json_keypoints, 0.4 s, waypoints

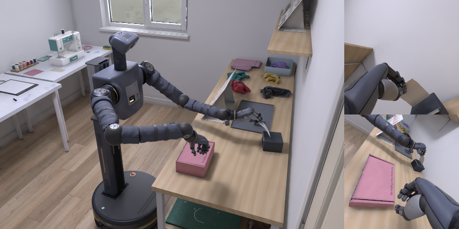R 588 -154 181, 1 3 -100, 32 95 3, 16, tips 15 32 124, 21 62 125, 4 63 125, -13 63 122, -27 65 109. L 816 290 178, 83 19 -53, -51 -12 -85, 0, tips 15 -42 124, 20 -53 125, 4 -53 126, -12 -48 121, -28 -50 109. Base. Camera 995 -1277 1085, -38 78 -50, 90 43 -1
{"right": {"points": [586.5, -157.7, 301.0, 581.9, -170.9, 180.5, 593.5, -137.0, 181.6], "thumb": [15.2, 31.6, 124.2], "index": [20.8, 62.4, 125.2], "middle": [4.0, 62.6, 125.2], "ring": [-12.8, 62.5, 121.8], "little": [-27.5, 64.8, 109.2]}, "left": {"points": [717.0, 267.6, 241.2, 811.3, 289.1, 169.5, 821.6, 291.6, 186.5], "thumb": [15.0, -41.9, 124.2], "index": [20.5, -53.5, 125.1], "middle": [4.1, -52.6, 126.0], "ring": [-12.3, -47.6, 120.6], "little": [-27.6, -50.1, 109.5]}, "base": [0.0, 0.0, 0.000]}

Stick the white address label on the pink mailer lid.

{"right": {"points": [586.5, -157.9, 300.8, 581.9, -171.0, 180.3, 593.4, -137.4, 181.4], "thumb": [15.0, 31.7, 124.2], "index": [20.8, 62.5, 125.1], "middle": [4.0, 62.4, 124.9], "little": [-27.5, 64.5, 109.1]}, "left": {"points": [668.3, 215.5, 263.9, 766.8, 222.4, 195.1, 776.8, 223.2, 212.4], "thumb": [15.8, -51.1, 121.1], "index": [21.0, -48.6, 123.0], "middle": [4.1, -48.9, 124.0], "ring": [-12.3, -47.4, 120.5]}}
